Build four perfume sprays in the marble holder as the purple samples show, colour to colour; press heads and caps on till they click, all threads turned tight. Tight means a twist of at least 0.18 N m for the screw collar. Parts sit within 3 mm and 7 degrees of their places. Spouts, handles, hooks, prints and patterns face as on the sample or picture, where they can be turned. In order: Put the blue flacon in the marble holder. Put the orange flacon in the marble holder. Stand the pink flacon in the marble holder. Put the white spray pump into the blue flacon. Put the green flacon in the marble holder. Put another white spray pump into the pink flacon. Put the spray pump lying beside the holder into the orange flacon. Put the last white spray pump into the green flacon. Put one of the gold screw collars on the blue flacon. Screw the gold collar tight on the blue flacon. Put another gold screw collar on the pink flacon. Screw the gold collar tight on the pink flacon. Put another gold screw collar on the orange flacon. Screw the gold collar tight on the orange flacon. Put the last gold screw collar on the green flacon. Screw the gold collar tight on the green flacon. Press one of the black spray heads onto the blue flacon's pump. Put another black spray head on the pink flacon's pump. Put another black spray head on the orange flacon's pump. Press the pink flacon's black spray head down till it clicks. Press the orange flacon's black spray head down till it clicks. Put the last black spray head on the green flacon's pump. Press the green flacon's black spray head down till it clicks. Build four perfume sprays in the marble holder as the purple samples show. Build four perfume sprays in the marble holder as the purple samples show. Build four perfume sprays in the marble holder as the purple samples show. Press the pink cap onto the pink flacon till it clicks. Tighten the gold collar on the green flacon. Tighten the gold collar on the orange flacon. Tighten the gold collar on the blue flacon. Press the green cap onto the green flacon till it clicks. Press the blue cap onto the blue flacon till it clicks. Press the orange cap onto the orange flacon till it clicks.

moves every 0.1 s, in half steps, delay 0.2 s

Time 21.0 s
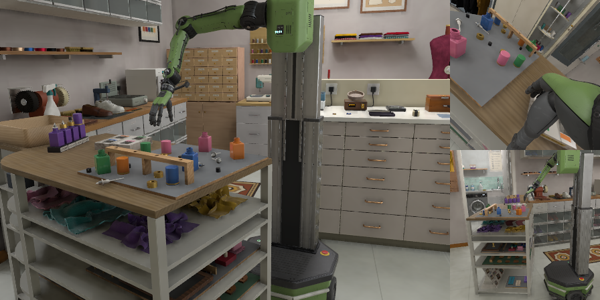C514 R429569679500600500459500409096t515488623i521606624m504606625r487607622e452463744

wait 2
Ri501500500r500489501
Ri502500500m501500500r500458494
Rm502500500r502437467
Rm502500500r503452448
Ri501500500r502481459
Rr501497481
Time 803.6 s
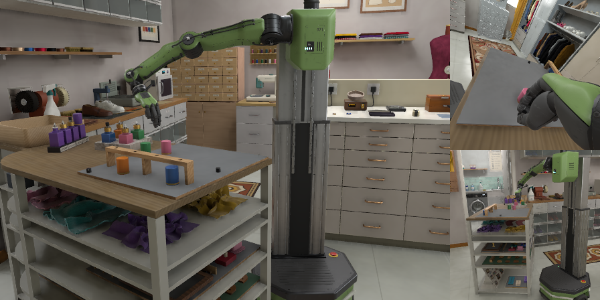C514 R425565651516599500550492414005t516536624i524554625m506559626r490536564e463486677

B500500440
B500500446
B500500454
R501500496 B500500461
R501500496500498500500 B500500469
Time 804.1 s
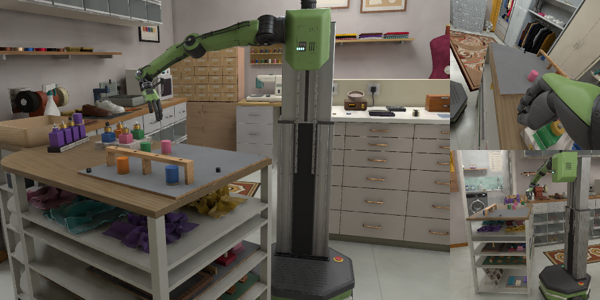C514 R421565690516599496529492405005t516536624i524554625m506559626r490536564e465486706

B500500477
B500500486
R500498497
hold
hold
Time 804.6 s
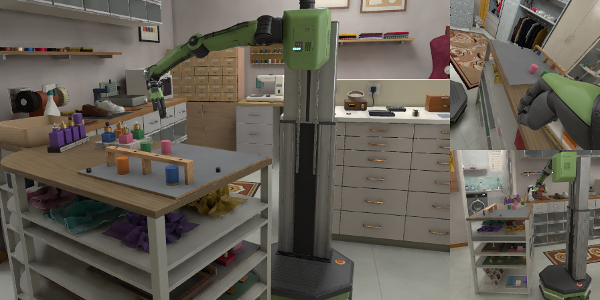C514 R423565707515599495519492402005t516536624i524554625m506559626r490536564e468486719

hold
hold
hold
R488498489499502504500
R472498478499506512500
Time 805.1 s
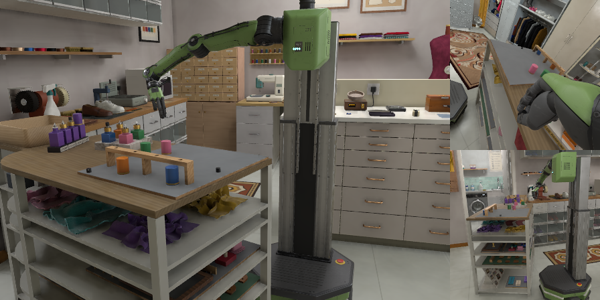C514 R423565706515599495519492402005t516536624i524554625m506559626r490536564e468486719

R453496462499510516500
R440494456497514522500
R429492448496518527500
R423488446495520528500
R420486447495524528500
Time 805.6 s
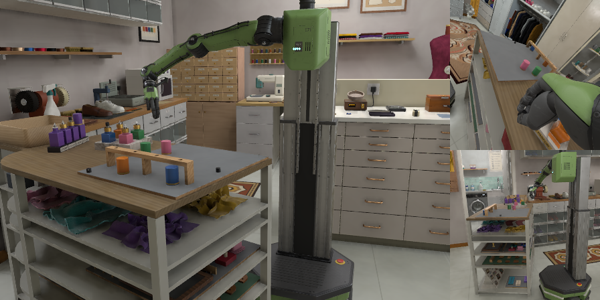C514 R414564700505600493514492401005t516536624i524554625m506559626r490536564e467486717

R419484451492528529500
R422486458491530528500
R426486463490532525500
R431486469490534522500
R436488473488534521500
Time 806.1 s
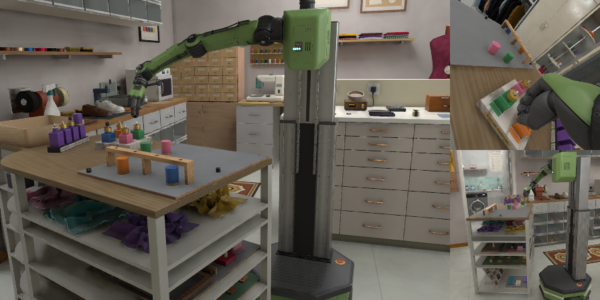C514 R393561687479597489495488401005t516536624i524554625m506559626r490536564e466486714

R440490478489536519500
R443490480489536516500
R448490483487536515500
R452492488488536514500
R455492491486536512500
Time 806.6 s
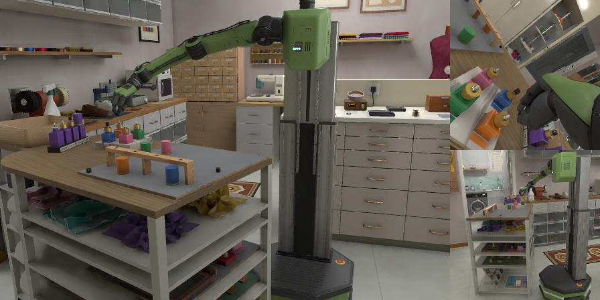C514 R376557680460591490468476408005t516536624i524554625m506559626r490536564e466488713

R460492491486538510500
R463494494486538510500
R466494493487538508500
R472494495485536507500
R473492496485536507500
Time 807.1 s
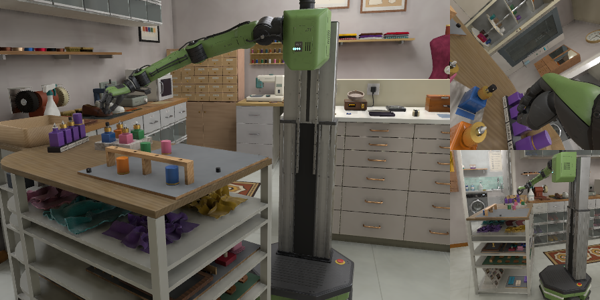C514 R365555678449586495444462427005t516536624i524554625m506559626r490536564e466493712

R478496497485538504500
R482496495485538504500
R486496495486538502500
R489496495484538501500
R493494495484538501500
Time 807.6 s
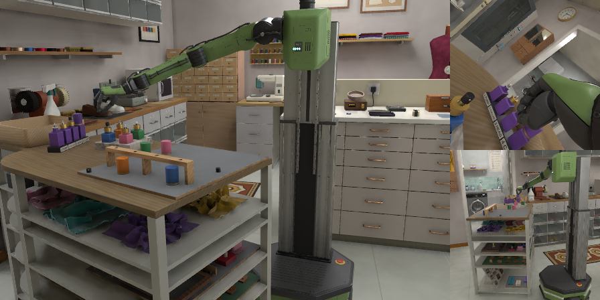C514 R358554677445583502425451454005t516536624i524554625m506559626r490536564e467498709

R496496495486536500500
R500496493484536499500
R504498491485536497500
R508498489483536496500
R511498488485538494500
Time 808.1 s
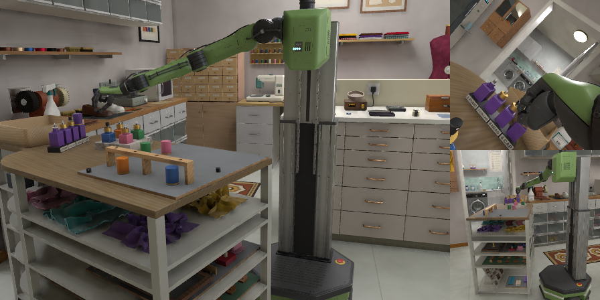C514 R357553676447584508416448488005t516536624i524554625m506559626r490536564e467503705

R516500487485538494500
R521500483486536492500
R528500481484536491500
R530500477485536490500
R537502475485536487500
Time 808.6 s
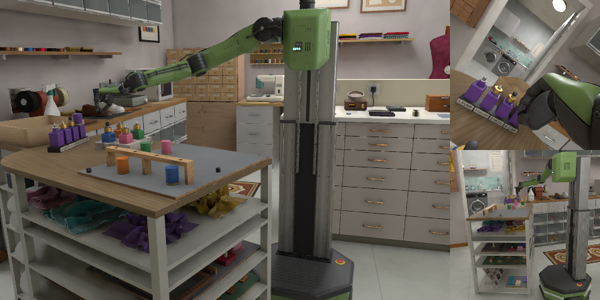C514 R360553673455588512415453523005t516536624i524554625m506559626r490536564e467507697

R542504471486534485500
R547506467487534484500
R552506463487534484500
R556506461488532482500
R559508461489530480500
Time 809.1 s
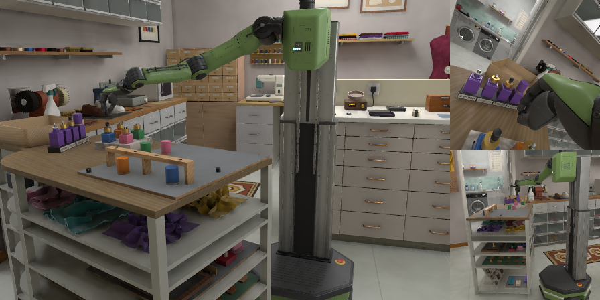C514 R370554666469594512422467554005t516536624i524554625m506559626r490536564e468510688

R557512464492526480500
R553512466493522483500
R548514470494518484500
R542512471496516485500
R535512478496512488500
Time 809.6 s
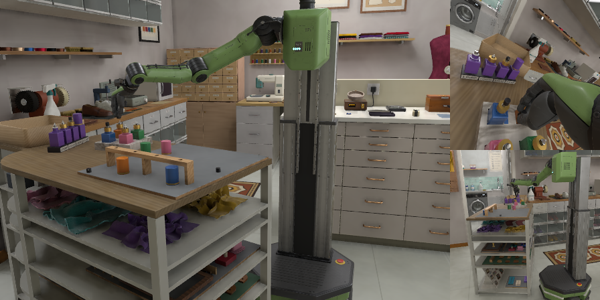C514 R385557657487599509435485574005t516536624i524554625m506559626r490536564e469513678

R527508482499510492500
hold
R505500496500502497500
hold
hold
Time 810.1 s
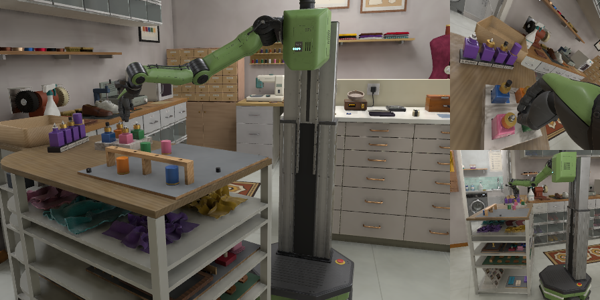C514 R394560651497600507441492581005t516536624i524554625m506559626r490536564e470514673

hold
hold
R499500502
hold
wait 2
R492502494497498500500
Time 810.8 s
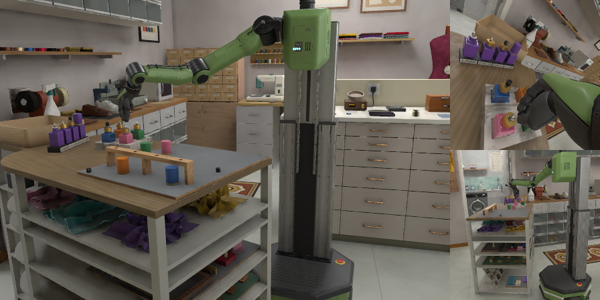C514 R394560651497600507442493581005t516536624i524554625m506559626r490536564e470514672

R488506489494496501500
R490510490
R496510495
R500508500
R500504500500500500500
R501502498
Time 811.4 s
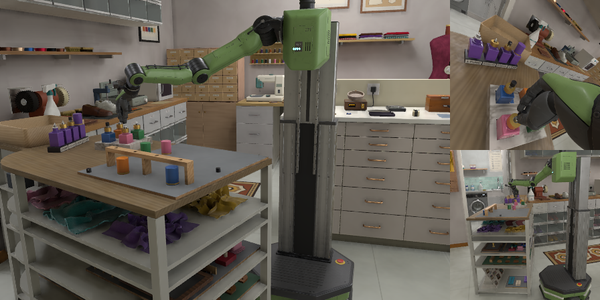C514 R392561650497600504440495580005t516536624i524554625m506559626r490536564e470513671

R501500498
hold
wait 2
R500502500
R500506500
R500508500
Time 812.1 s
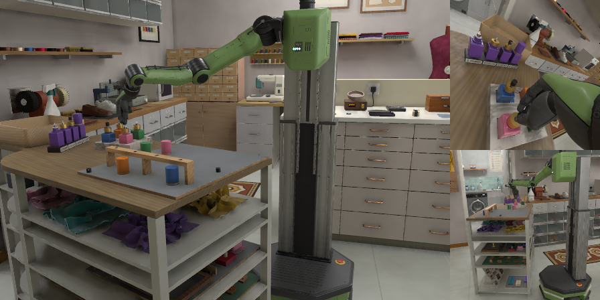C514 R392562650497600504440495580005t516536624i524554625m506559626r490536564e470514671

R502506501
R502506501
hold
hold
R502508501
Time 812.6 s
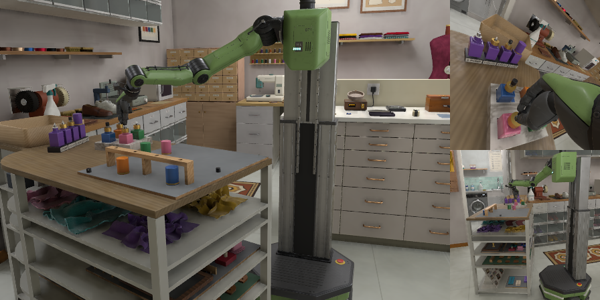C514 R392563650497600504440495580005t516536624i524554625m506559626r490536564e470514671

R502510501
R502512501
R503514502
R502516504
R502518504
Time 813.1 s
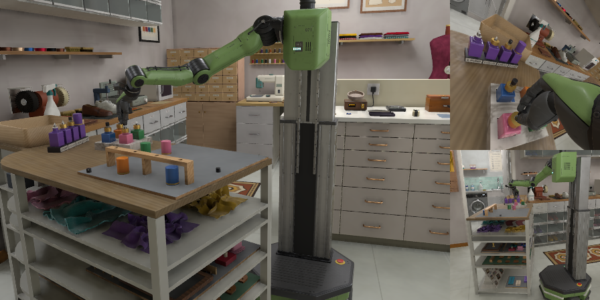C514 R392563650496600504440495580005t516536624i524554625m506559626r490536564e470514671

hold
hold
hold
R502520504
R502522504
R502522504
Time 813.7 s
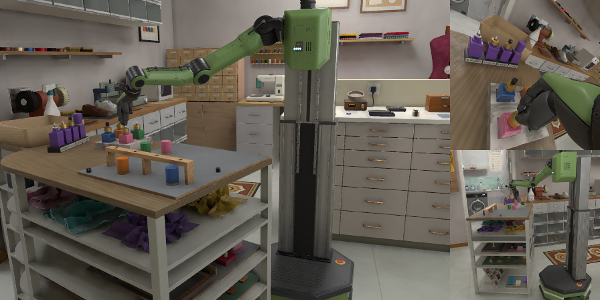C514 R392564650496600504440495580005t516536624i524554625m506559626r490536564e470514671

Rr500498502
Rm500490496
Rr500498502
Rm499490496r500499502
hold
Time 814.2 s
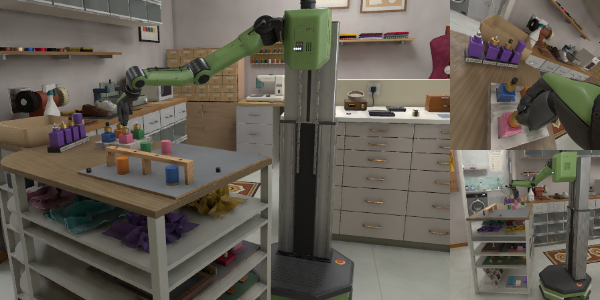C514 R392564650496600504440495580005t516536624i524554625m507559626r490534566e470514671

hold
R500516503
R499512502
R497506500
R497504500
R497504500500500500500
hold
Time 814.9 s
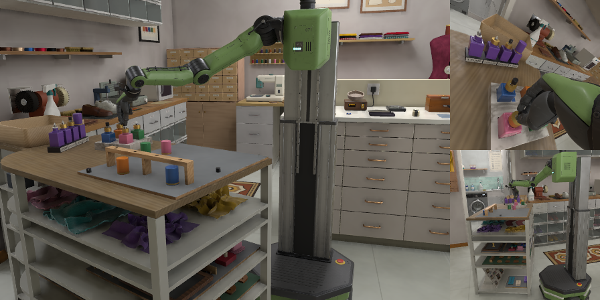C514 R392564650497600504440495580005t515537624i524554625m506559627r490533567e470514671

R500504500
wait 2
Rt501510497i499496499m500495498
Rt501500500i500500501m500499500
Rt500498500i500501500m500501500
Rt500498500i500502499m500503500
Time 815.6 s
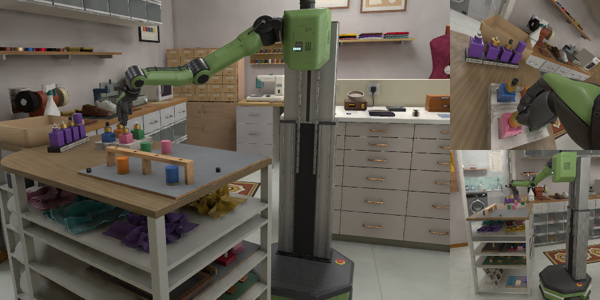C514 R392564650496600503440495580005t515537624i524554625m506559627r490533567e470514671

Rt500497499i500504499m500504499
Rt500493500i501510500m500507499r500502500
Rt500491500i500511500m500507499r500504500
Rt500494500m500504499r500505499
hold
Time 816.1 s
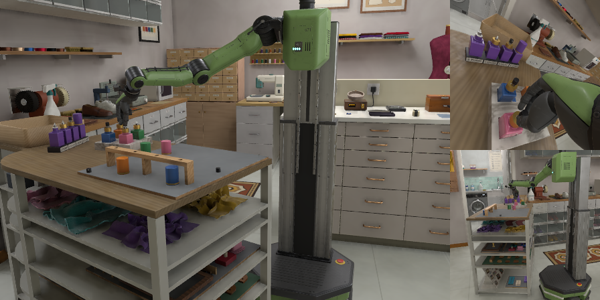C514 R391564650497600504440495580016t515531624i525560625m506564626r490534567e470514671

Ri499501501r500503499
hold
hold
R500480500
R500462500503502500500i500501499
R500446500
